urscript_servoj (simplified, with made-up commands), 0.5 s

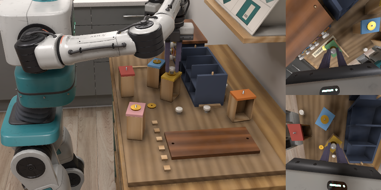R joints 100 16 -88 83 99 -95 164, 484 -37 142, 1 2 -100, 99 -12 1, 23. L joints 105 49 -94 98 -80 95 -163, 471 244 141, 1 0 -100, -55 -84 -1, 24. Torso joints 388. Base. Camera 210 -1181 724, 13 85 -51, 99 -14 2
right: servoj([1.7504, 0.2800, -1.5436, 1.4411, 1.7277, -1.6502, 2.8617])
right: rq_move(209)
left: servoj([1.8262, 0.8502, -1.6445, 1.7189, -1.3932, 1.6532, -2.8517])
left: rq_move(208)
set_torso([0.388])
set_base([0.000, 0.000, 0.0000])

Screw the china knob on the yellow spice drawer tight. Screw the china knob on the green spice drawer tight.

right: servoj([1.7370, 0.2771, -1.5555, 1.4372, 1.7230, -1.6439, 2.8704])
right: rq_move(255)
left: servoj([1.8254, 0.8522, -1.6414, 1.7159, -1.3885, 1.6621, -2.8778])
left: rq_move(186)
set_base([0.000, 0.000, -0.0002])
